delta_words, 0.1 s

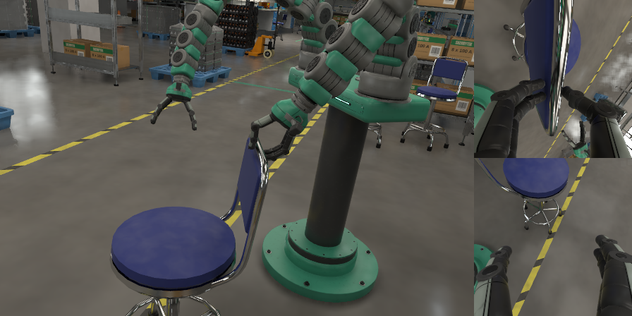R -188 437 1304, -5 81 -59, -99 -11 -7, 126, tips 0 -75 146, 12 74 147, -12 74 147. L 90 345 882, -54 84 10, -84 -53 -8, 24, tips 0 22 145, 12 -21 146, -12 -18 147. Camera 1122, 4 39 92, 100 -9 0

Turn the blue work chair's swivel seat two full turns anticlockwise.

L left 1 down 3 tipaway 0 close 7t500497500i500505500m500504500
